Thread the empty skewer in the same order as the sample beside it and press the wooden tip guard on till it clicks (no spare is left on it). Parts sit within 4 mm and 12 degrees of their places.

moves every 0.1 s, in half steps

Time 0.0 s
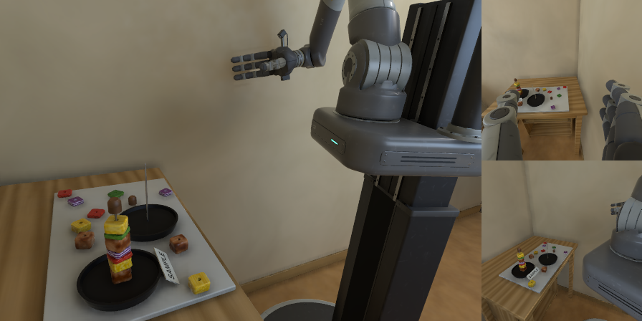C520 R509513513414519452453511588152t500408676i530590678m500590678r470590678e572425483

hold
Ri500503499r500503499
Ri500513494r500513494
Ri500520490r500520490
Ri500528482r500528482
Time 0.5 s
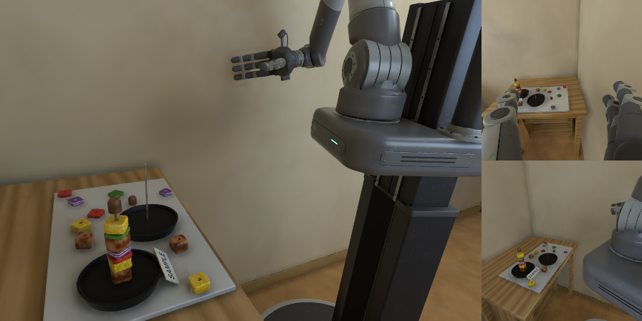C520 R509513513414519452453511588152t500408676i530605671m500590678r470605671e572425483

Ri500522485r500522485
Ri500515489r500515489
Ri500507494r500507494
hold
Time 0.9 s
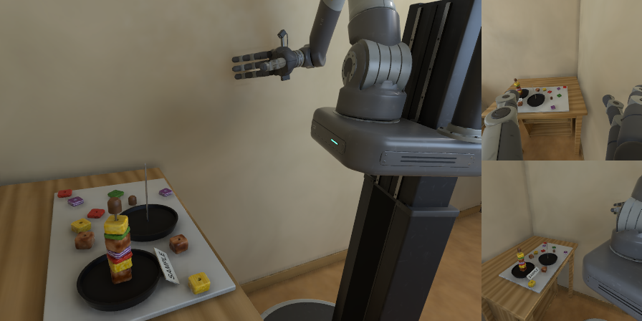C520 R509513513414519452453511588152t500407676i530623659m500590678r470623659e571425483

Ri500501498r500501498
Ri500505496r500505496 B495500500
Ri500505496r500505496 B482500500
B466500500
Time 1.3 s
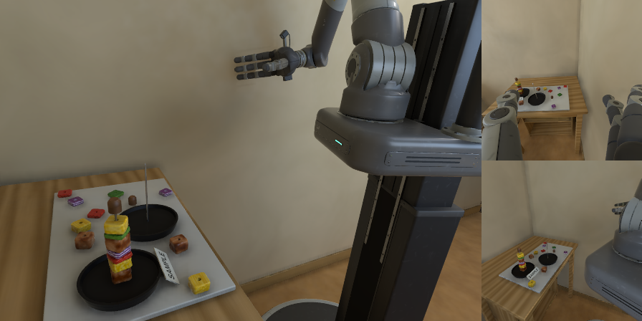C520 R514513514415519452453511587152t500407676i530624658m500590678r470624658e575425483

Ri500502498r500502498 B455500500
B452500500
B456500499
B467500499
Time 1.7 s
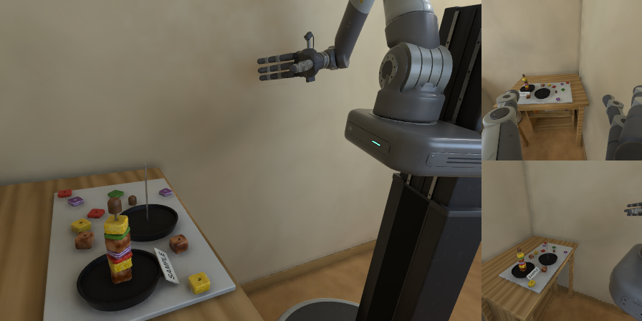C520 R535513516414519452453511588152t500407676i530624657m500590678r470624657e594425485

B483500500
hold
hold
hold
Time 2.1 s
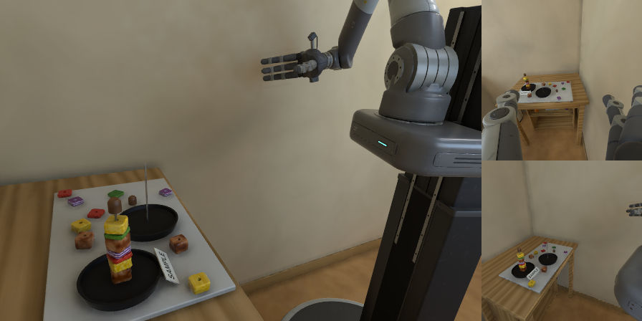C520 R536513516414519452453511588152t500407676i530624657m500590678r470624657e599425486

hold
hold
hold
hold
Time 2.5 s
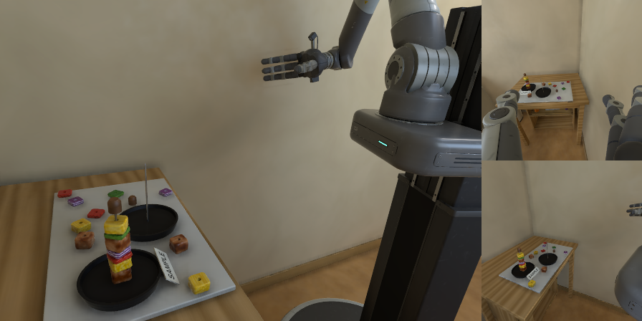C520 R536513516414519452453511588152t500407676i530624657m500590678r470624657e599425486

hold
R489504489500496498500t500506500m500494500
R474510478500492496500t500512500m500488500
R457516463500486496500t500511500m500489500
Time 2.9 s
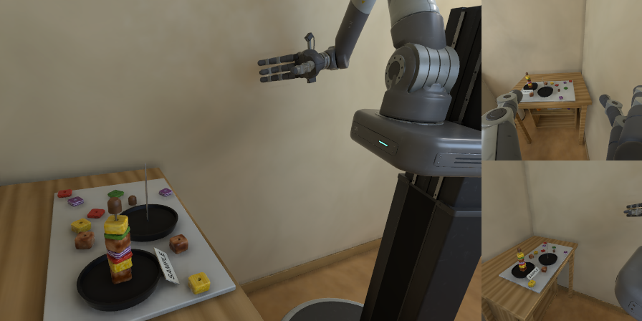C520 R533515513417520448450512586142t500416677i530624657m500581679r470624657e597425486

R444520450502482494500t500510499m500490499
R432526439503480492500t500508499m500490499
R427526432503478490500t500507500m500489500
R427528430505476490500t500506500m500488500
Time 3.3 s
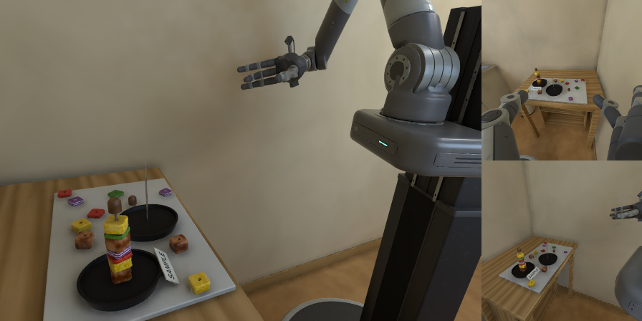C520 R518520499428526436437514576120t500425676i530624657m500569678r470624657e588426485

R427528430505478492500t500507500m500488500
R429528428507478492500t500507500m500488500
R429526428507478492500t500508499m500488500
R429526428507480492500t500508499m500488500
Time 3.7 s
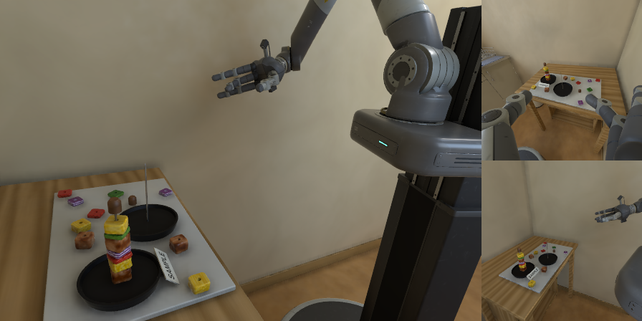C520 R502527483442532425425515565098t500433676i530624657m500554678r470624657e577427483

R429528428507480492500t500509499m500488496
R429528426508480495500t500509500m500488491
R431526427508480495500t500510500m500487484
R432526425508482495500t500510500m500490486
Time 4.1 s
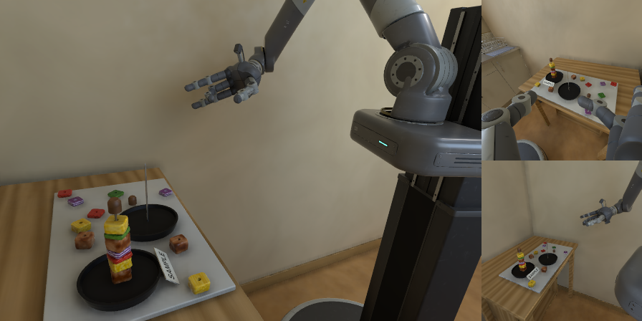C520 R487533467456539419417516553071t500443676i530624657m500537666r470624657e565430480

R432526425508482497500t500510500m500496492
R434526425510484497500t500511494m500498497
R434524425510484497500t500512489m500499499
R436522421510486499500t500512485
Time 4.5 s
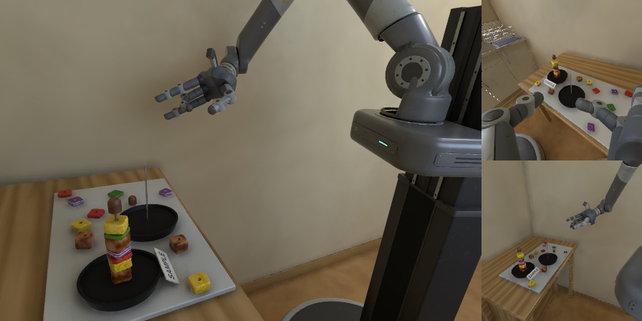C520 R472539450469545416410515542054t500457669i530624657m500534661r470624657e553434475

R436522421510486499500t500511491m500496498
R436520421510488499500t500510500i500495504m500487495r500495504
R436518419510488499500t500499501i500500499m500501500r500500499
R438518419510488499500t500499495i500501499m500504501r500501499
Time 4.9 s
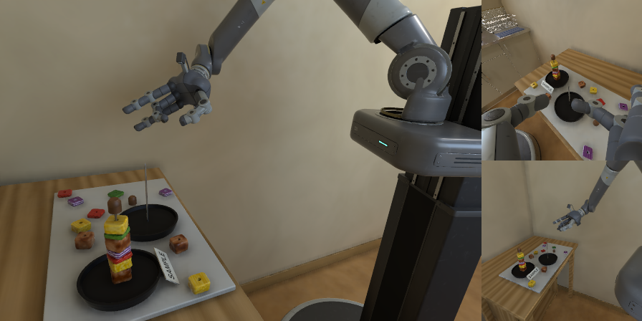C520 R458544432479551417407514533040t500465664i530622659m500528658r470622659e542439468

R438520419512490501500t500498494
R438524419512490501500m500503501
R440526419512490503500t500500499
R440532421512490505500
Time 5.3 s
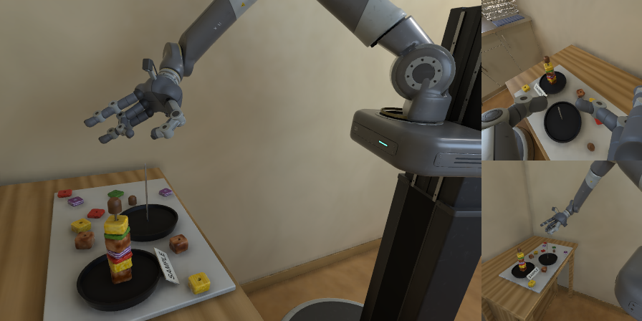C520 R445550414486558420404511525046t500464658i530625657m500533660r470625657e531445458

R441538425512488505500
R443548429514488507500
R445558432513488509500
R451566438513488511500
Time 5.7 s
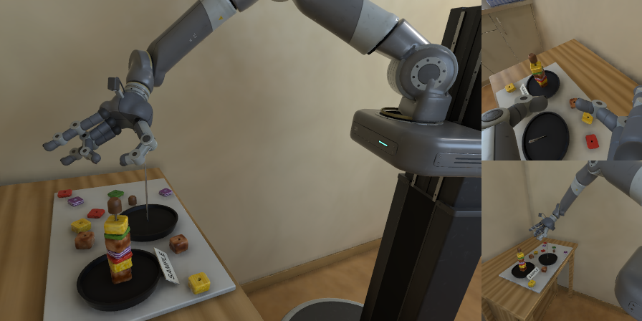C520 R433561398491565424401504515046t500464658i530625657m500534660r470625657e520457448

R454574446511488513500
R459578457511488513500
R465578465509490511500
R474568476507494509500
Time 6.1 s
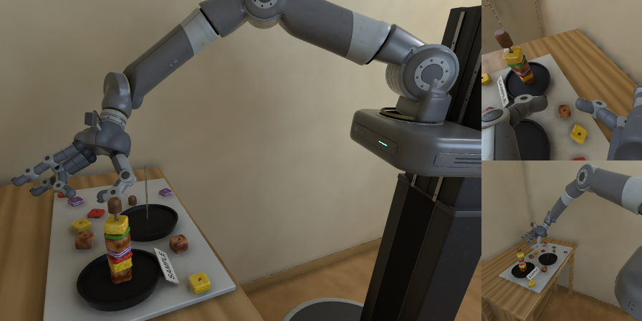C520 R424578388493570428400496506046t500464658i530625657m500534660r470625657e512473441

R485556487506496506500
R492532497
R498512500
hold
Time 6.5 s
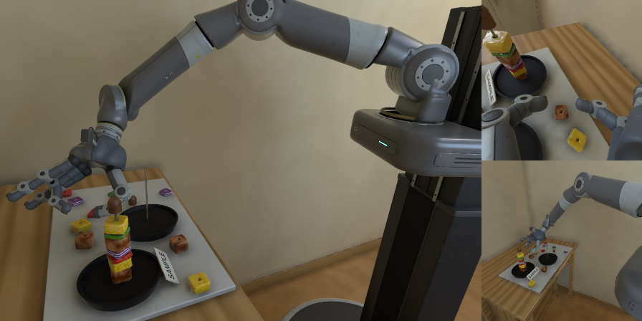C520 R423584387493571430400494505046t500464658i530625657m500534660r470625657e509479439

hold
R500502502500500502500
hold
hold
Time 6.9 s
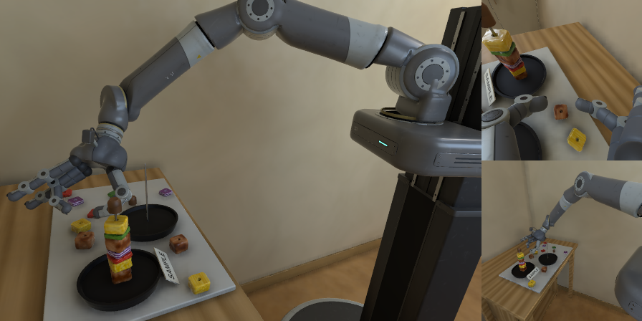C520 R423584387492570430400493505046t500464658i530625657m500534660r470625657e509479439

hold
R498510502
R494522506500498500500
R491540507500496498500
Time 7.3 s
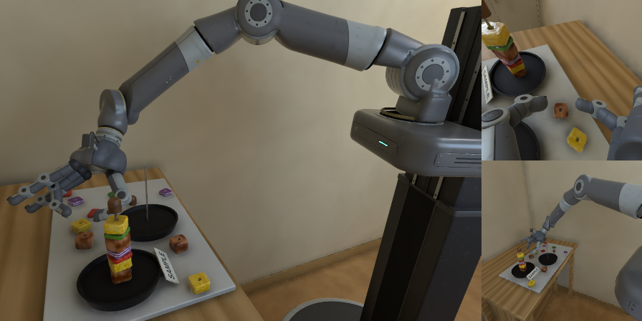C520 R422587388493571429400494504046t500464658i530625657m500534660r470625657e509482439

R491550507
R496556504500498500500
R498548502
R498530500
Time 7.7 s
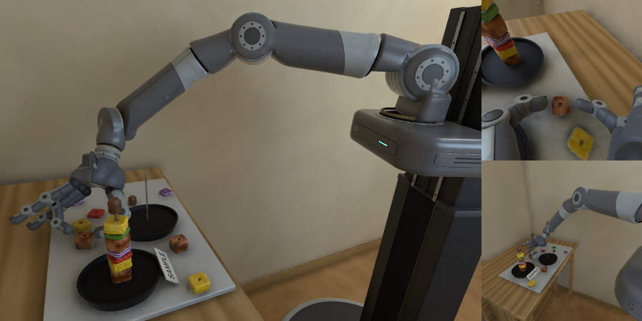C520 R421599389495571429400494502046t500464658i530625657m500534660r470625657e507494439

R498512500
hold
hold
hold
Rt500507500m500492500
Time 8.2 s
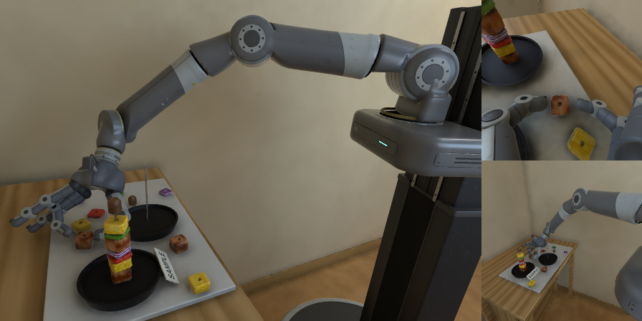C520 R421599389494571429400494502045t500464658i530625657m500533660r470625657e506495439

Rt500510500m500488500
Rt500511500m500488500
Rt500501499m500499499
Rt500502499i500497503m500498498r500497503
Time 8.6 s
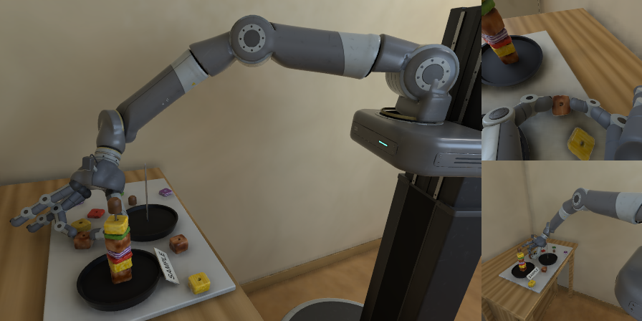C520 R421599389494571429400494502029t500472658i530625657m500525660r470625657e506495439

Rt500503498i500493506m500495497r500493506
R500492502i500493506r500493506
R500476504502502502500i500492506m500496499r500492506
R497462510504508504500i500492506m500498500r500492506
